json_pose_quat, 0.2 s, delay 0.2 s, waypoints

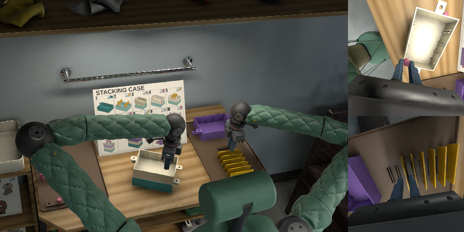R 669 -308 71, 0 0 -100, -100 -3 0, 16. L 535 47 164, 0 1 -100, 89 -45 0, 15. Camera -627 538 1455, 71 -30 -64, -30 -95 11
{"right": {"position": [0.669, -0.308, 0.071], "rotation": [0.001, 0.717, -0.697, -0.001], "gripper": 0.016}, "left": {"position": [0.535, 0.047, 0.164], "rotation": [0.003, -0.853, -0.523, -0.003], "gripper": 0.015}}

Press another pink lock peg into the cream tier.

{"left": {"position": [0.530, -0.009, 0.117], "rotation": [0.001, -0.851, -0.526, 0.001], "gripper": 0.000}}
